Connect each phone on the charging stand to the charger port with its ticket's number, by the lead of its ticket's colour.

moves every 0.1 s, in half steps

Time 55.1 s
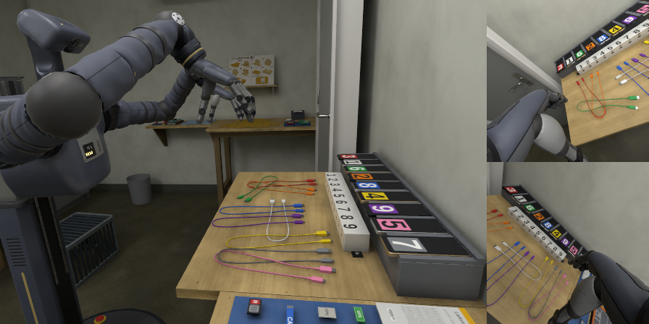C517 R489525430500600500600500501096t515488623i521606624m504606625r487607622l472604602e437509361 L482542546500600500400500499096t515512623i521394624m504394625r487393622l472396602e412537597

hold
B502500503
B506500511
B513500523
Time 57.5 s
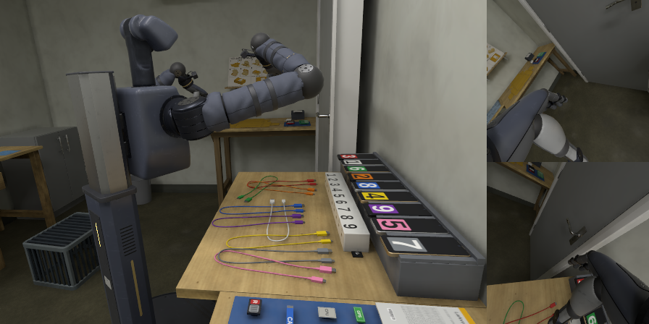C517 R534525557500600500571500571096t515488623i521606624m504606625r487607622l472604602e546509472 L448542635500600500429500429096t515512623i521394624m504394625r487393622l472396602e362537622

R501500498 B502501478
B503501468
R503502499 L503500499 B504501459
R502500497 B505501451
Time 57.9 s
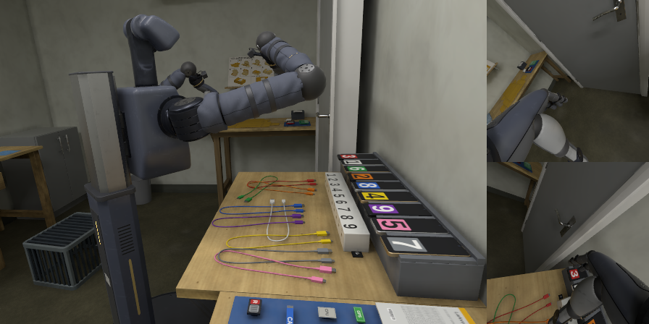C517 R541526546500600500578500563096t515488623i521606624m504606625r487607622l472604602e544509461 L464542632500600500422500437096t515512623i521394624m504394625r487393622l472396602e375537627

L502498497 B506500444
B507500437
R501500498 B507500431
B507500426
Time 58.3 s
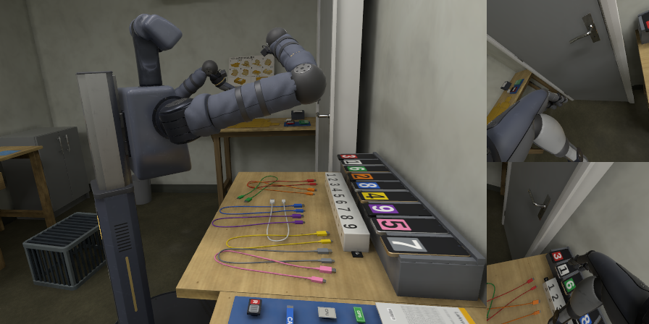C517 R551526525500600500587500549096t515488623i521606624m504606625r487607622l472604602e539510439 L488542623500600500413500450096t515512623i521394624m504394625r487393622l472396602e402537634

B508500423
B509500420
L501500498 B509500417
B508500416
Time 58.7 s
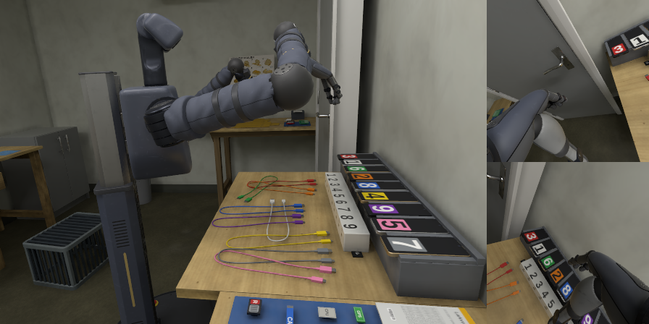C517 R558525490500600500597500524096t515488623i521606624m504606625r487607622l472604602e526510413 L524542601500600499403500475096t515512623i521394624m504394625r487393622l472396602e439537635

R499500497 B508500417
B509500419
B509500422
B508500426
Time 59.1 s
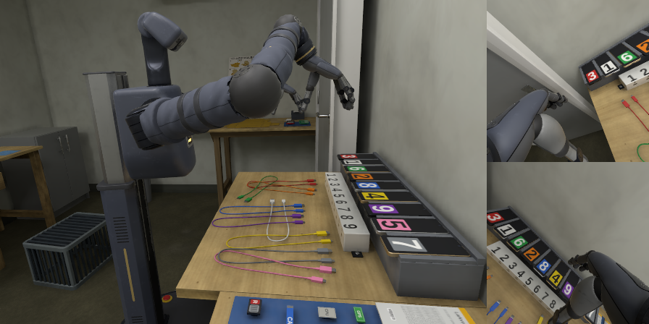C517 R556525462500600500600500504096t515488623i521606624m504606625r487607622l472604602e506510391 L546542577500600500400500496096t515512623i521394624m504394625r487393622l472396602e475537627

B507500431
B506500437
R499498502 B506500444
L499500502 B505500452
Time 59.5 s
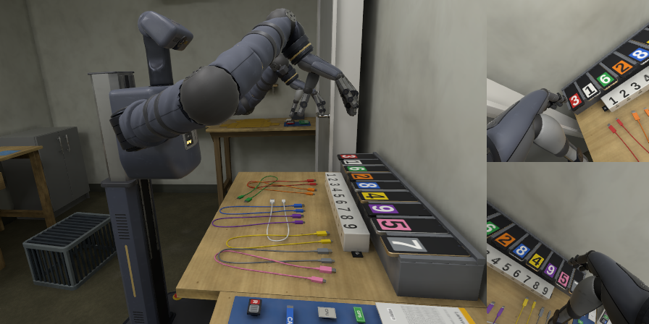C517 R549525435500600500599500483096t515488623i521606624m504606625r487607622l472604602e487510377 L563542550500600500401500517096t515512623i521394624m504394625r487393622l472396602e502537614

B505501461
L500500504 B504501470
B503501479
R498500503 B501501488
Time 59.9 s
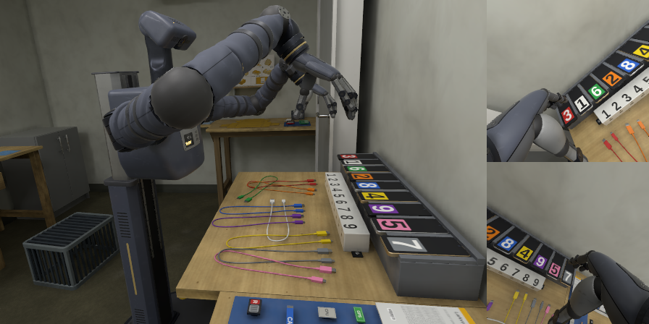C517 R546525425500600500597500475096t515488623i521606624m504606625r487607622l472604602e477510371 L568542539500600500403500525096t515512623i521394624m504394625r487393622l472396602e514537606

R500500504 L498500503
L498500503
hold
hold
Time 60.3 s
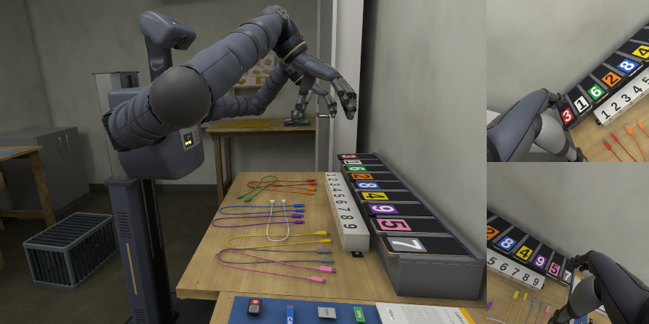C517 R545525425500600500597500474096t515488623i521606624m504606625r487607622l472604602e477510371 L568542538500600500403500525096t515512623i521394624m504394625r487393622l472396602e515537606

hold
hold
hold
B500500500
R500492500e500492500 L500492500e500492500
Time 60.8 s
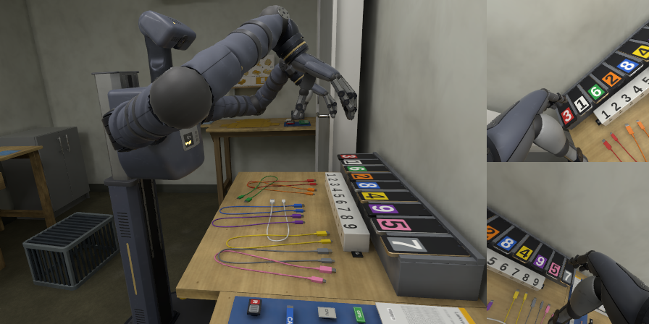C517 R545525425500600500597500475096t515488623i521606624m504606625r487607622l472604602e477510371 L568542538500600500403500525096t515512623i521394624m504394625r487393622l472396602e514537606

R500478500e500478500 L500476500e500478500
R498462499e500464500 L498460499e501464498
R497450501e502454501 L498450499e504456498
R500446500e501450503 L500448500e504452498
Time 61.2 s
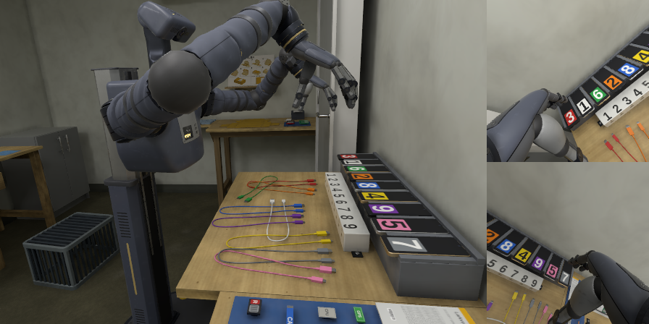C517 R545518425500600500597500475096t515488623i521606624m504606625r487607622l472604602e477502372 L568534538500600500403500525096t515512623i521394624m504394625r487393622l472396602e515530605

R500454500e499456502 L500456500e500458500
R500462500e500462500 L500462500e500462500
R500464500e500462500 L500462500e500462500
R500462500e500462500 L500462500e500462500
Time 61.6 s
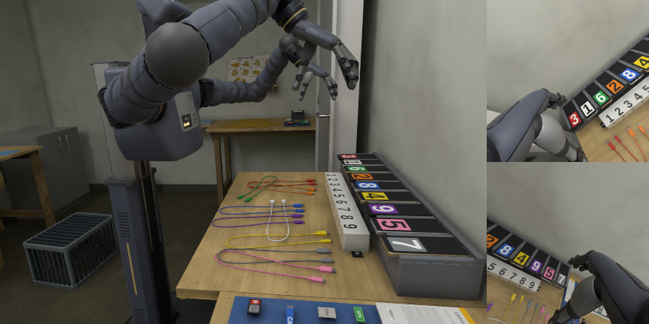C517 R545508425500600500597500475096t515488623i521606624m504606625r487607622l472604602e477493372 L568525538500600500403500525096t515512623i521394624m504394625r487393622l472396602e515521605

R500470500e499468497 L500472500e496466502
R500486500e499480497 L500486500e494478506
hold
hold
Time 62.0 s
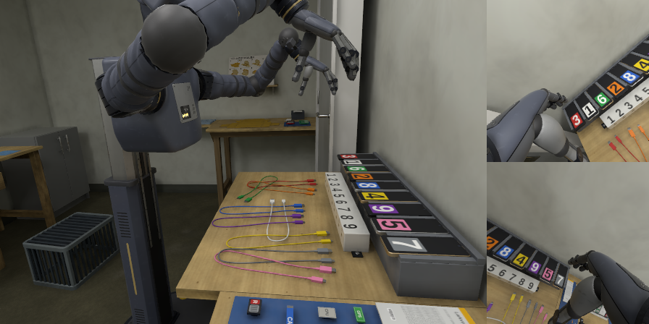C517 R545505425500600500597500475096t515488623i521606624m504606625r487607622l472604602e477488371 L568521538500600500403500525096t515512623i521394624m504394625r487393622l472396602e514516606

hold
hold
hold
Li499500500m500505500r500501500
Li497500500m500529496r500518501l500505503
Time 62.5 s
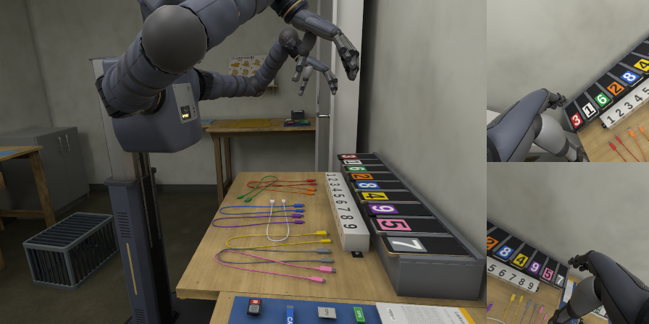C517 R545505425500600500597500475096t515488623i521606624m504606625r487607622l472604602e477488371 L568521538500600500403500525096t515512623i520394624m504398625r488395622l472396602e514516606

Li496500500m501553477r500547490l503533506
Li496500500m502551460r502561461l507560489
Li497500500m502528457r503542450l507555459
Lm501509473r502516460l502526455
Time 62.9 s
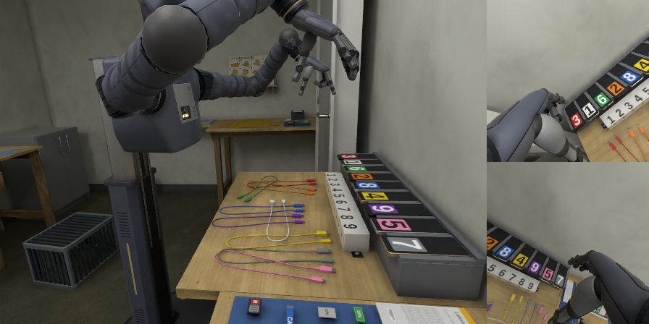C517 R545505425500600500597500475096t515488623i521606624m504606625r487607622l472604602e477488371 L568521538500600500403500525072t515512623i516395624m506455580r490460578l479462578e514516606

Lm500501490r501502482
Lm500501497l501500493
Lr500500498l501500496
Ll501500498
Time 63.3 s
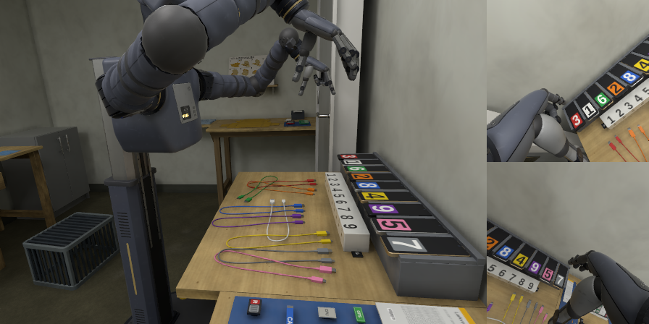C517 R545505425500600500597500475096t515488623i521606624m504606625r487607622l472604602e477488371 L568521538500600500403500525071t515512623i515396624m506457575r490460567l479461561e514516606

L503500502500500496500
L507502504502498492500l500500499
L512502507503496488500
L516502508503496483500
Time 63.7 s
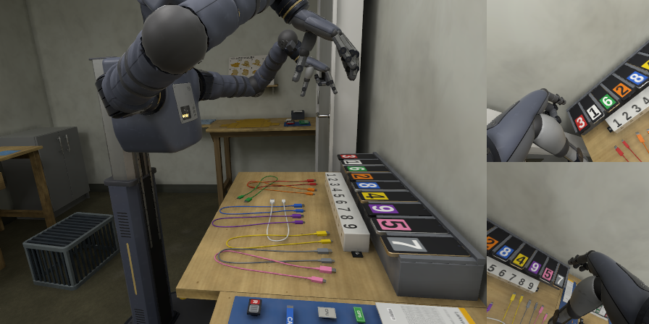C517 R545505425500600500597500475096t515488623i521606624m504606625r487607622l472604602e477488371 L571522539507600501403507523071t515512623i515396624m506457574r490460567l479461560e513516607

L520502510505498480500e485496514
L521500512505498475500e476492521
L522498513508500472500e473492521
L521498512510502468500
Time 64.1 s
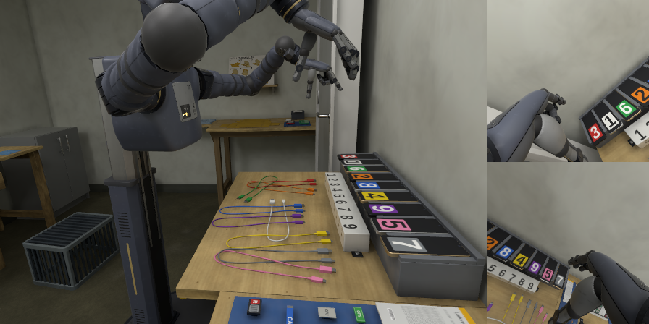C517 R545504425500600500597500475096t515488623i521606624m504606625r487607622l472604602e477488371 L576521542526596506406524524071t515512623i515396624m506457574r490460567l479461560e509515610

L519496511511504462500
L515490509512508461500
L511486502515512460500e468490523
L511478490517518456500e469486521
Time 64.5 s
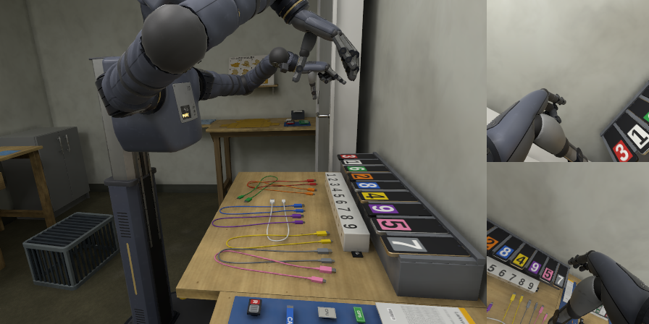C517 R545505425500600500597500475096t515488623i521606624m504606625r487607622l472604602e477488371 L580519543551585512416545532071t515512623i515396624m506457574r490460567l479461560e502514615

L516464473517528452500e478492513
L521456454520536451500e489494507
L520448440523538451500e507498497
L516446430525542450500e509496496
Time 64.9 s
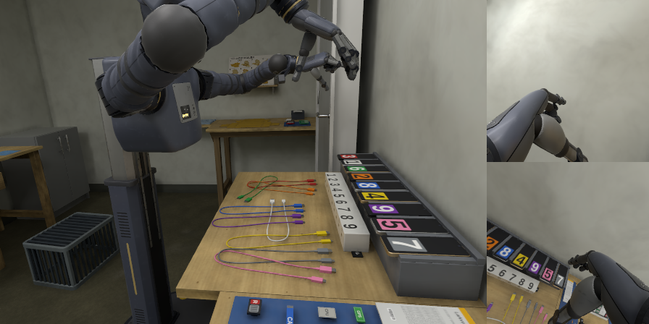C517 R545505425500600500597500475096t515488623i521606624m504606625r487607622l472604602e477488371 L586507532583556505453565560071t515512623i515396624m506457574r490460566l479461560e500513617

L505450426529546447500e510494494
L491460422535546446500e510496494
L477472418537548445500e513496494
L465488418542550446500e511492493
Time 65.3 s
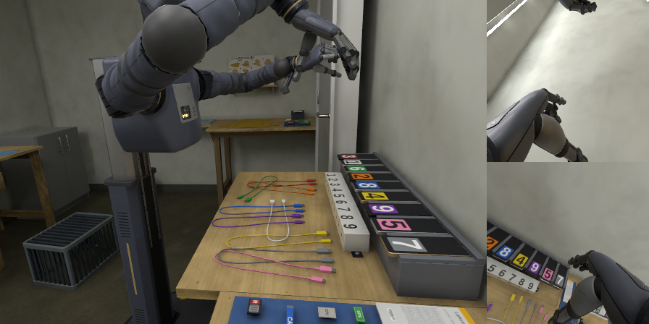C517 R545505425500600500597500475096t515488623i521606624m504606625r487607622l472604602e477488371 L583498514596520482505553585071t515512623i515396624m506457574r490460566l479461560e503511615

L457508420548550447500e511498493
L449526425551552449500e513494494
L444546434555552451500
L441568446561552453500
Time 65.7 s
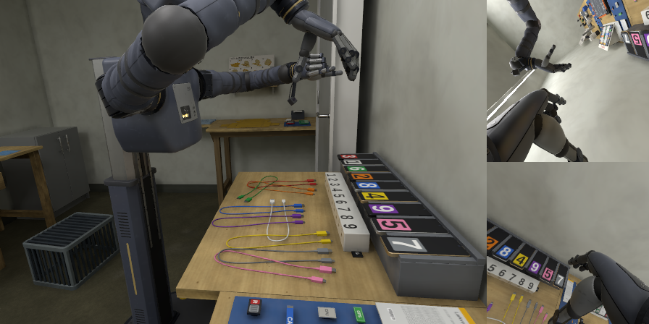C517 R545505425500600500597500475096t515488623i521606624m504606625r487607622l472604602e477489371 L571505497586497449551506586071t515512623i515396624m506457574r490460566l479461560e506510613

L442584461562552455500
L445600479564552459500
L450612498566550463500
L458618519569548467500
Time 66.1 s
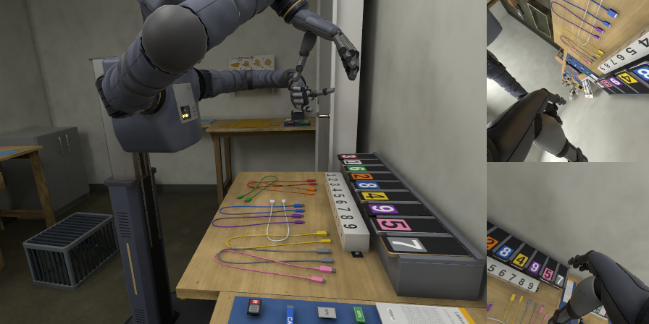C517 R545504425500600500597500475096t515488623i521606624m504606625r487607622l472604602e477488371 L559528493560506420571451550071t515512623i515396624m506457574r490460566l479461560e508508612

L464622537571548470500
L470622554571550470500e514484488
L474616571570554472500e515480486
L477606584569556478500e515480486
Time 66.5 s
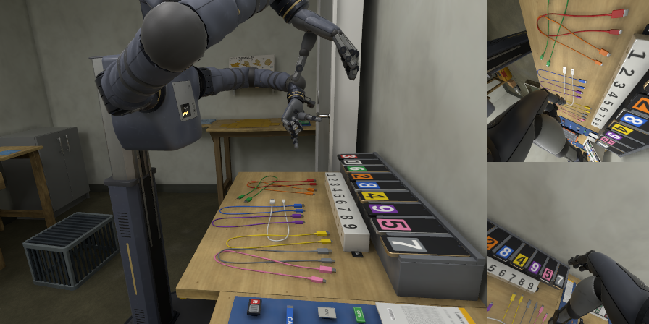C517 R545504425500600500597500475096t515488623i521606624m504606625r487607622l472604602e477488371 L552552504535535413566425496071t515512623i515396624m506457574r490460567l479461560e510505610

L483594595568554484500e515484486
L488578602565552488500e512480488
L492562607561548492500e509480489
L495544606558544497500e511482490
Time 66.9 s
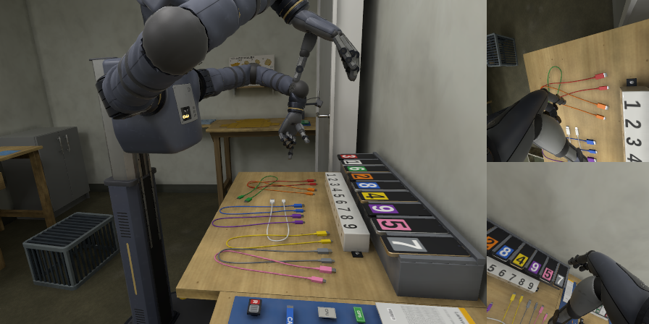C517 R545505425500600500597500475096t515488623i521606624m504606625r487607622l472604602e477489372 L548571527509571431545435439071t515512623i515396624m506457574r490460567l479461560e512502608

L496530605556540501500e513486487
L499520599554534504500e513486487
L500510593548530505500e510488487
L502498583543526507500e505484491
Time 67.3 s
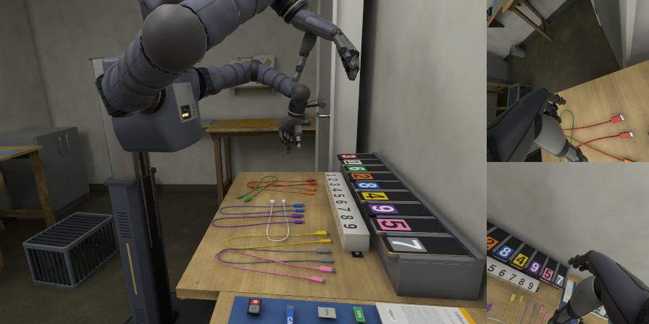C517 R545505425500600500597500475096t515488623i521606624m504606625r487607622l472604602e477488371 L547577550492593463525466409071t515512623i515396624m506457574r490460567l479461560e514499606

L501492573537520508500e504488493
L500490563533516508500e508492491
L500488551528514508500e506490494
L500490539522510506500
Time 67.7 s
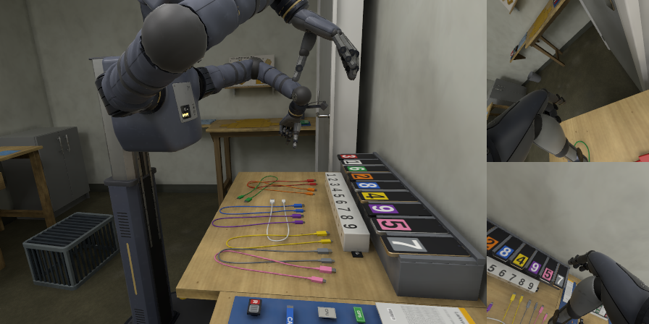C517 R545504425500600500597500475096t515488623i521606624m504606625r487607622l472604602e477488371 L547575567483598491512493401071t515512623i515396624m506457574r490460566l479461560e514496605

L501492529517506503500
L500494519512504503500
L499496509
hold
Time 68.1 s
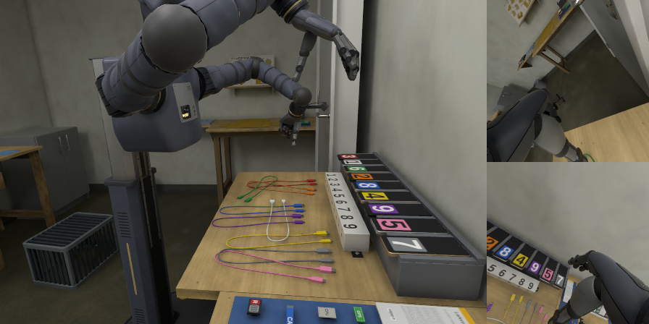C517 R545505425500600500597500475096t515488623i521606624m504606625r487607622l472604602e477488371 L548574571481598498510500400071t515512623i515396624m506457574r490460567l479461560e515496605

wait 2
Ri499500500m500495500r500499500
Ri497500500m500471496r500482501l500495503
Ri496500500m501447477r501452490l503467506
Ri495500500m502449460r502439461l507440489
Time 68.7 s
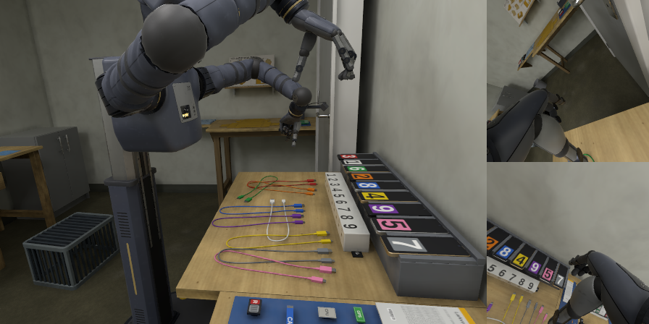C517 R545505425500600500597500475086t515488623i518605624m504572618r488582621l473592608e477488371 L548574571481598498510500400071t515512623i515396624m506457574r490460566l479461560e515496605

Rm502471457r502459450l507445459
Rm501491473r501485464l502474455
Rm500499490r501498482l501496472
Rm500500497l500501491
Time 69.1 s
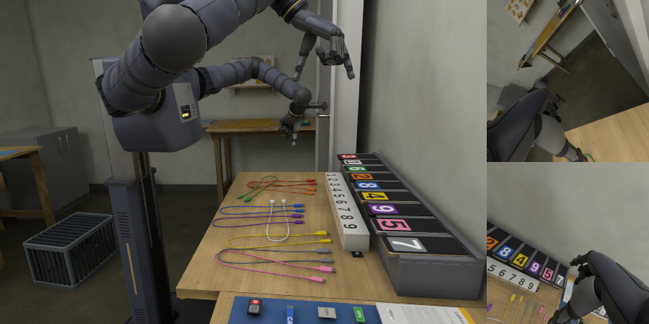C517 R545504425500600500597500475072t515488623i515605624m506544576r490540572l478538565e477488371 L548574571481598498510500400071t515512623i515396624m506457574r490460566l479461560e515496605

Rr500501496l501500496
R499502502r500500498l500500498
R501512510502504504500r500500499
R503528525507508509500
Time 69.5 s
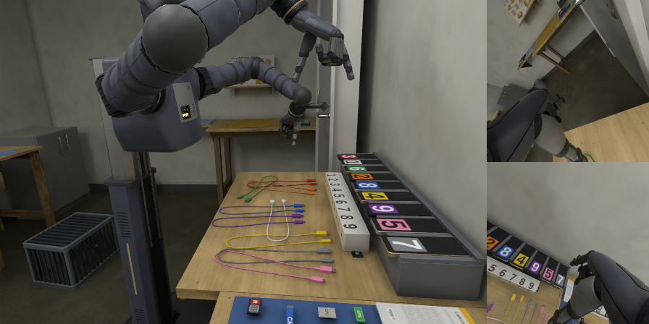C517 R545506426499600501596501474072t515488623i515605624m506544575r490540566l478539560e477488372 L547574571481598498510500400071t515512623i515396624m506457574r490460566l479461560e515496605

R505546538509512512500e524500519
R505562550510518518500e529494526
R504576560511524521500e536494533
R497588568510530522500e544498543
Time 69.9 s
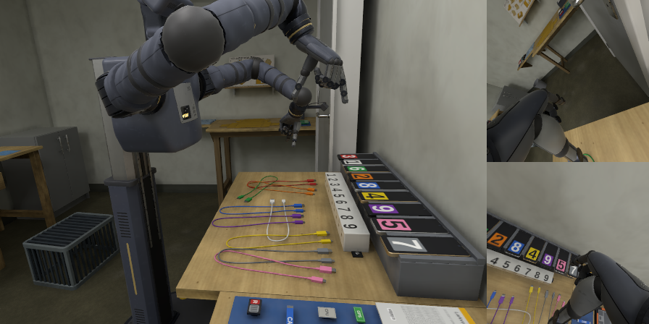C517 R546519437487599509591515462072t515488623i515605624m506544575r490540566l478539560e484488377 L548574571481598498510500400071t515512623i515396624m506457574r490460566l479461560e515496605

R489600568506536525500e547498549
R484608565503542525500e549500555
R478612559497548524500e549498562
R470614550492552521500e547502565
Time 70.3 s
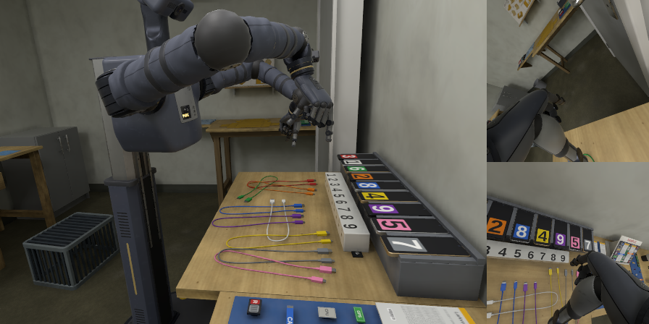C517 R542542451473595518570532436072t515488623i515605624m506544574r490540566l478539560e495488389 L548574571481598498510500400071t515512623i515396624m506457574r490460566l479461560e515496605

R465612539486554515500e543504565
R463606527481554512500e539504568
R461596514477552507500e534506567
R463584503475548503500e529506564
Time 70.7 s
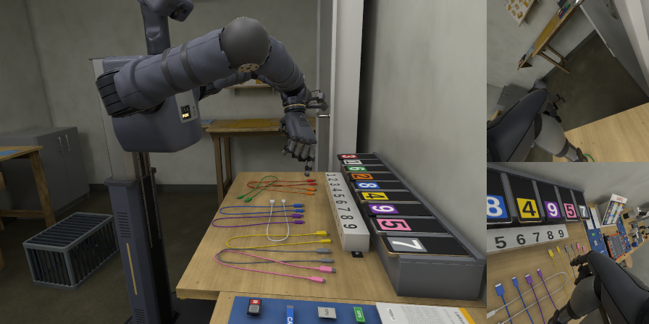C517 R535563457471594517541529413072t515488623i515605624m506544574r490540566l478539560e504489404 L548574571481598498510500400071t515512623i515396624m506457574r490460566l479461560e515496605

R467572497473544498500e523504558
R470560491474538494500e519506553
R474548489476532493500e514506546
R481534489481526493500e511504537
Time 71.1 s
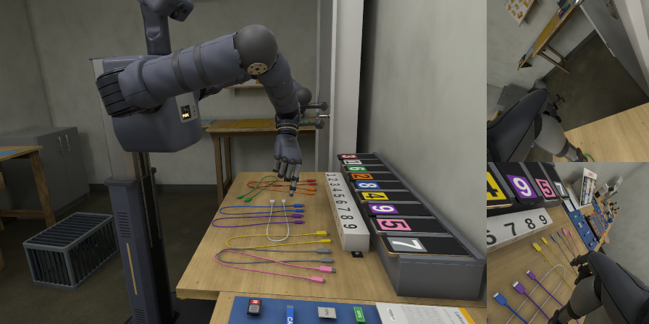C517 R528579456478597505508508401072t515488623i515605624m506544574r490540566l478539560e508490416 L548574571481598498510500400071t515512623i515396624m506457574r490460566l479461560e515496605

R487522490485518494500e507502527
R492512493490510497500
R496506495
R498502499
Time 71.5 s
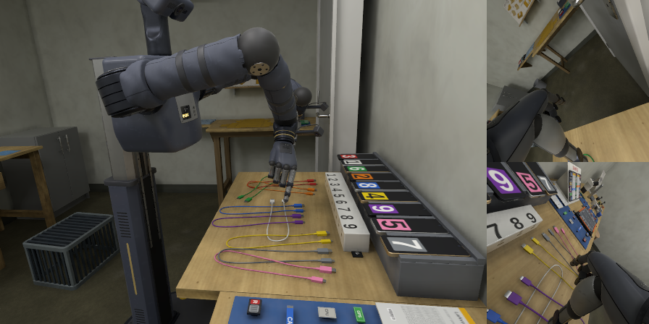C517 R526583454481598500499500400072t515488623i515605624m506544574r490540566l478539560e509491420 L548574571481598498510500400071t515512623i515396624m506457574r490460566l479461560e515496605

hold
hold
hold
hold
L500500500
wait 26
R500516500t500502501i500494502e503520495
